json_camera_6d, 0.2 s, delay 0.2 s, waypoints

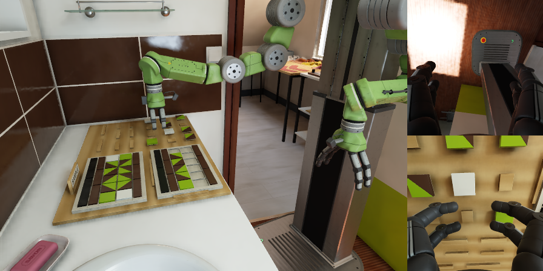R -185 -34 1061, 3 92 40, 24 38 -89, 48, tips 18 -32 130, 18 32 130, -18 32 131, -18 -32 130. L 436 117 819, 2 91 41, -41 -37 83, 126, tips 18 74 147, 18 -74 147, -18 -74 147, -18 74 147. Base. Camera 456, -2 -91 -41
{"right": {"position": [-0.185, -0.034, 1.061], "rotation": [0.969, -0.124, 0.213, 0.245, 0.378, -0.893], "gripper": 0.048, "thumb": [0.018, -0.032, 0.130], "index": [0.018, 0.032, 0.130], "middle": [-0.018, 0.032, 0.131], "ring": [-0.018, -0.032, 0.130]}, "left": {"position": [0.436, 0.117, 0.819], "rotation": [-0.911, 0.183, -0.369, -0.412, -0.368, 0.834], "gripper": 0.126, "thumb": [0.018, 0.074, 0.147], "index": [0.018, -0.074, 0.147], "middle": [-0.018, -0.074, 0.147], "ring": [-0.018, 0.074, 0.147]}, "base": [0.000, 0.000, 0.000]}

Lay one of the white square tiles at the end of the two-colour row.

{"right": {"position": [-0.231, -0.073, 1.152], "rotation": [0.969, -0.121, 0.213, 0.244, 0.383, -0.891], "gripper": 0.048, "thumb": [0.018, -0.032, 0.130], "index": [0.018, 0.032, 0.130], "middle": [-0.018, 0.031, 0.131], "ring": [-0.018, -0.031, 0.130]}, "left": {"position": [0.436, 0.117, 0.819], "rotation": [-0.911, 0.183, -0.369, -0.411, -0.367, 0.834], "gripper": 0.126, "thumb": [0.018, 0.074, 0.147], "index": [0.018, -0.074, 0.147], "middle": [-0.018, -0.074, 0.147], "ring": [-0.018, 0.074, 0.147]}, "base": [0.000, 0.000, 0.000]}
